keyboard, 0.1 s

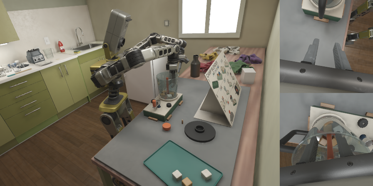R 175 453 988, 0 100 0, -19 0 -98, 40. L 228 462 1173, -29 86 -42, -82 0 57, 33. Base. Camera 1589, -5 47 88, 99 12 0

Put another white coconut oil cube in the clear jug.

R> r21 s4
